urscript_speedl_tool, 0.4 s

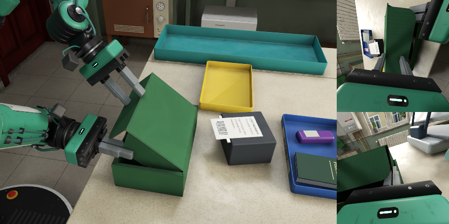R -88 483 464, 96 14 -25, -27 9 -96, 2. L -85 417 584, 62 75 -23, -71 66 24, 42. Camera 586, 0 63 78, 100 0 0

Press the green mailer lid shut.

speedl(in_tool([0.000, 0.000, 0.000, 0.00, 0.00, 0.00]), a=5) # right
rq_move(255) # right
speedl(in_tool([0.004, -0.011, -0.057, 0.00, 0.00, 0.00]), a=5) # left
rq_move(157) # left
